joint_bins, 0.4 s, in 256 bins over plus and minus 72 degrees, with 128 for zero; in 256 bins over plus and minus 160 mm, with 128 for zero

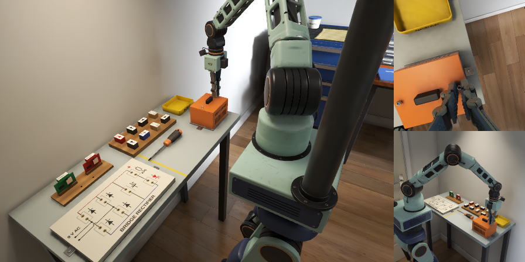R joints 64 46 30 94 -29 47 -21, 424 -366 114, 1 -1 -100, 0 -100 1, 8. Torso joints 423. Base. Camera -75 551 655, 45 -67 -59, -85 -53 -4

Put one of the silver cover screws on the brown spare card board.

125 120 130 133 131 130 132 11 128 128 128 128
